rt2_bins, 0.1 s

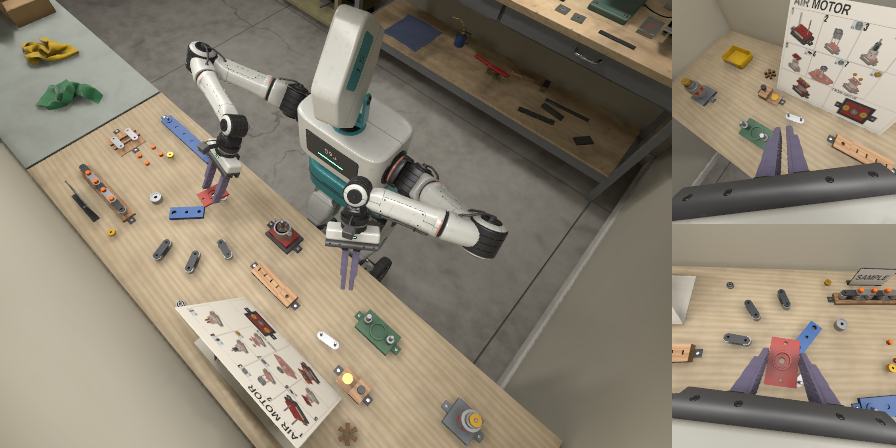R 437 -250 143, 50 -13 -86, -23 -97 1, 55. L 411 287 223, 47 33 -82, 57 -82 0, 9. Base. Camera 700 456 1151, -38 -29 -88, -65 76 3

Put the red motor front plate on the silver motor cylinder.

0 127 139 130 128 128 148 160 128 128 128 128 128 128 236 128 128 128
